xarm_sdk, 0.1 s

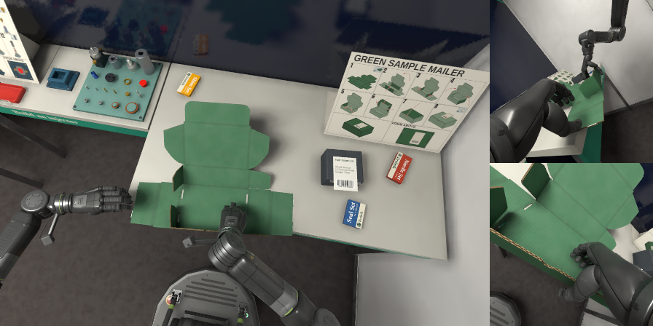R 419 -64 821, -11 0 -99, 99 9 -11, 71, tips 15 7 125, 22 96 124, 4 91 124, -12 83 122, -28 85 109. L 412 274 860, 18 -64 -74, -20 72 -67, 43, tips 15 -19 124, 21 -77 125, 4 -78 125, -12 -78 121, -28 -81 109. Base. Camera 328 -133 1715, 33 6 -94, 18 -98 0
right.set_servo_cartesian([419.3, -64.5, 820.8, -173.9, -0.4, 95.4])
right.set_gripper_position(628)
right.move_thumb(14.9, 7.4, 124.6)
right.move_index(22.2, 95.7, 124.2)
right.move_middle(4.5, 91.1, 123.9)
right.move_ring(-12.4, 83.2, 122.0)
right.move_little(-27.9, 85.2, 109.5)
left.set_servo_cartesian([412.2, 273.7, 860.4, -138.2, -0.1, -164.1])
left.set_gripper_position(382)
left.move_thumb(15.3, -19.0, 123.9)
left.move_index(20.8, -76.6, 125.2)
left.move_middle(3.8, -77.8, 125.0)
left.move_ring(-12.4, -78.2, 121.5)
left.move_little(-27.8, -80.6, 109.4)
base.move(0.0, 0.0, 0.0)

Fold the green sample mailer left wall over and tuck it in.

right.set_servo_cartesian([411.5, -68.0, 805.2, -170.0, 0.4, 95.4])
right.set_gripper_position(495)
right.move_thumb(14.8, 8.3, 124.6)
right.move_index(21.2, 86.5, 125.4)
right.move_middle(4.4, 89.7, 125.1)
right.move_ring(-12.5, 83.0, 122.0)
right.move_little(-27.9, 85.3, 109.3)
left.set_servo_cartesian([412.2, 273.5, 860.0, -138.2, -0.1, -164.1])
left.set_gripper_position(416)
left.move_thumb(15.5, -15.9, 124.0)
left.move_index(20.8, -77.6, 125.4)
left.move_middle(3.8, -78.2, 125.3)
left.move_ring(-12.4, -77.9, 121.4)
left.move_little(-27.8, -80.3, 109.4)
base.move(0.1, 0.0, 0.0)
